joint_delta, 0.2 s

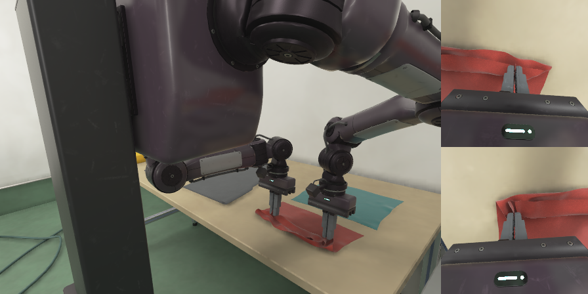R joints 68 22 -101 80 -70 -13 147, 437 -85 32, -8 0 -100, 0 100 0, 2. L joints 3 -6 -11 91 -21 -102 33, 428 95 38, -11 0 -99, 0 100 0, 3. Torso joints 831. Base. Camera -191 -405 455, 61 75 -24, 77 -64 -5

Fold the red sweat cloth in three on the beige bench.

R506516505539492486522501 L476508491542498502506501 B500500500
